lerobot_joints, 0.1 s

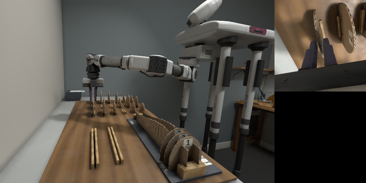R joints -35 96 89 78 85 92 46, 840 -46 104, 0 0 -100, -100 0 0, 14. Torso joints 614. Base. Camera 842 786 286, -31 -94 -16, -95 30 5
{"j1.pos": -34.7, "j2.pos": 95.7, "j3.pos": 89.0, "j4.pos": 77.8, "j5.pos": 84.7, "j6.pos": 92.2, "j7.pos": 46.4, "grip.pos": 12, "t1.pos": 613.9, "forward.pos": 0.0, "left.pos": 0.0, "turn_left.pos": 0.0}

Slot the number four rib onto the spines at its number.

{"j1.pos": -34.7, "j2.pos": 95.5, "j3.pos": 89.2, "j4.pos": 77.8, "j5.pos": 84.8, "j6.pos": 92.0, "j7.pos": 46.5, "grip.pos": 0, "t1.pos": 613.9, "forward.pos": 0.0, "left.pos": -0.1, "turn_left.pos": 0.0}
